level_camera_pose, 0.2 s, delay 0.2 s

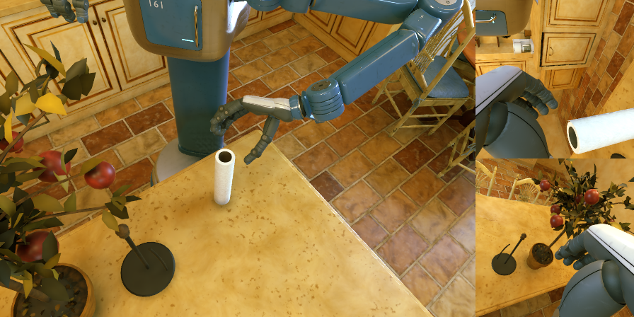R -253 352 604, 0 100 0, -15 0 -99, 136, tips 21 -15 175, 30 148 177, 6 149 178, -18 150 173, -40 147 146. L 49 726 514, -57 65 -50, 66 0 -75, 100, tips 22 -6 177, 30 -127 178, 6 -127 178, -18 -128 173, -39 -131 154. Camera 1043, 7 84 54, 100 -8 0
R437588401500600500485500401136t500500500i500500500m500500500r500500500l500500500 L512681378443565450566500425100t500500500i500500500m500500500r500500500l500500500

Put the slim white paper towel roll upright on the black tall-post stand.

L512682378443565450566500425098t500497500m500502500r500502500l500502501
